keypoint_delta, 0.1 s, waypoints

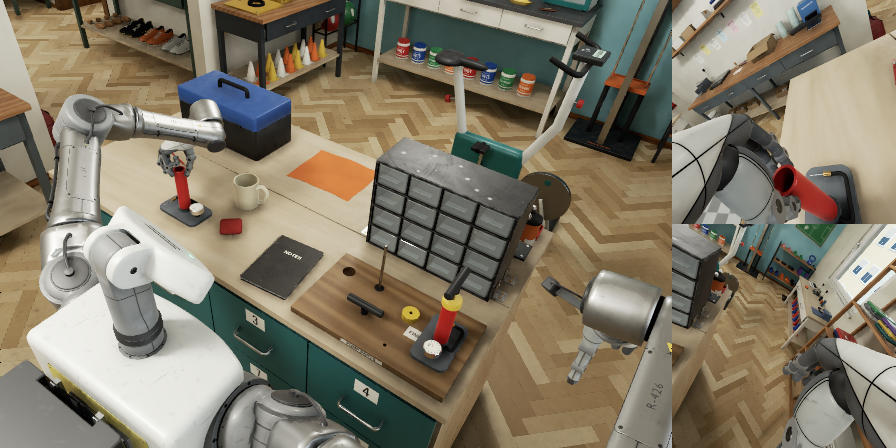R 456 663 494, -1 100 0, 81 1 59, 104, tips 9 -10 133, 25 112 135, 7 113 135, -11 113 131. L -419 871 1264, 0 100 0, 99 0 -13, 27, tips 15 -30 133, 25 -75 135, 6 -72 134, -11 -44 62. Base. Camera 1026, 4 64 77, 100 -6 0

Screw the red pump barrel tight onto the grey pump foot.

R500500501500500499499500500 L499500500479499485526500519t501474491i498515496m501510496r500500499 B500500500
